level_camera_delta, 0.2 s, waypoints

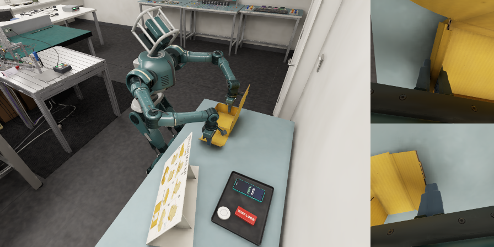R 132 866 820, 0 100 0, -46 0 -89, 0. L 312 886 1160, 1 100 0, -46 0 -89, 9. Base. Camera 926, -1 66 75, 100 1 0

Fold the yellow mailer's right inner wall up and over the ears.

R510484520501501500500 L499502497499499499491 B500500500
